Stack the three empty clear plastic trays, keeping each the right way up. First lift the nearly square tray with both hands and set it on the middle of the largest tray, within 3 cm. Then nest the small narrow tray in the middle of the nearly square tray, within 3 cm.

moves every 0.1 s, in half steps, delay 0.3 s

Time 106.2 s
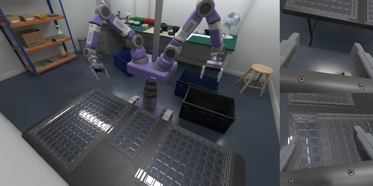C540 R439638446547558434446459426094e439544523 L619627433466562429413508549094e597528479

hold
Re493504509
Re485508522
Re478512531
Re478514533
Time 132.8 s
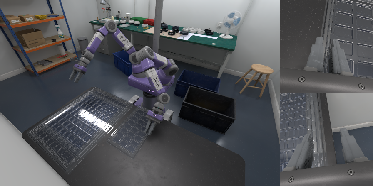C540 R375651462457561433416500554050e443574548 L514672364458561433415500553016e513590457

L399494527e471504552
L397500528e472510548
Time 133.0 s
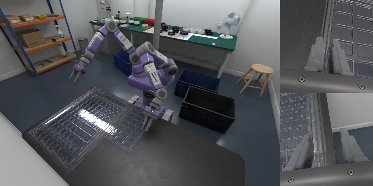C540 R375650462457561433416500554050e443574548 L506668366458561433415500553016e511587463

L397502530e475510544
L399500531e479508537
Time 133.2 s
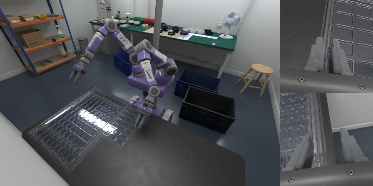C540 R375651462457561433416500554050e443574548 L495667369458561433415500553016e508588469

L399500529e482508531
Re505496491 L399500527e487510524
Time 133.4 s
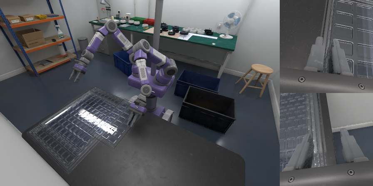C540 R375651462457561433416500554050e443574548 L486667372458561433415501553016e506588472

L399500529
L399500529
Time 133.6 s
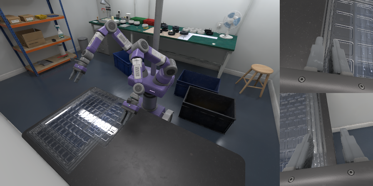C540 R375650462457561433416500554050e443574548 L472667376458561433415500553016e503590477

L397498530
L399500529
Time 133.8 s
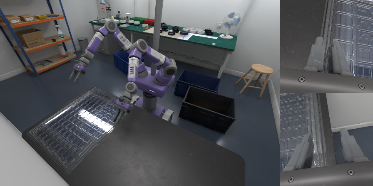C540 R375651462457561433416500554050e444574547 L461667379458561433415501553016e502591479

L401500527
L407504526
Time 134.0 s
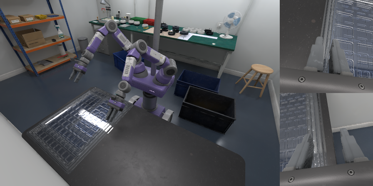C540 R375650462457561433416500554050e444574547 L450667382458561433415501553016e502591479

L418512523
L444522515
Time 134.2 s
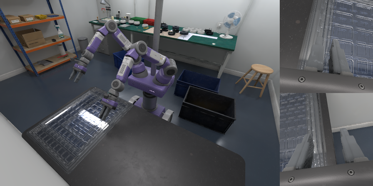C540 R375650462457561433416500554050e444574547 L439667385458561433415501553016e502592475

L471524508
L489516506
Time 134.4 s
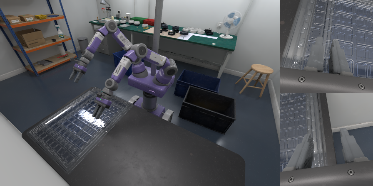C540 R375650462457561433416500554050e444574547 L429668388458561432415501553016e501595472

hold
L500500500
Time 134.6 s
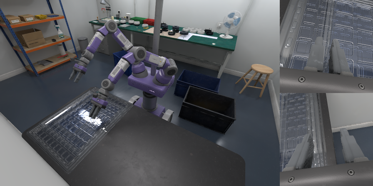C540 R375651462457561433416500554050e444574547 L426671389458561433415501553016e499599471

hold
L502502500
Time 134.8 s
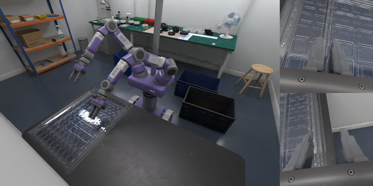C540 R375651462457561433416500554050e444574547 L425672389458561433415501553016e499599472

L500510500
L500518500
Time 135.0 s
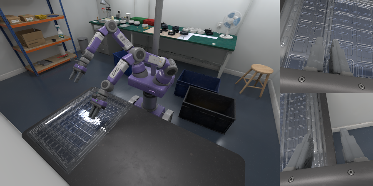C540 R375651462457561433416500554050e444574547 L425672389458561433415500553016e499599471

L500524500
L502526500
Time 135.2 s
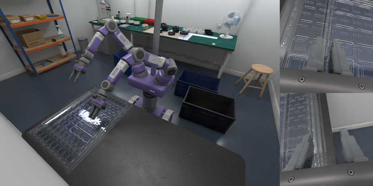C540 R375650462457561433416500554050e443574547 L425673389458561433415500553016e498600472

L500522500
L500514500
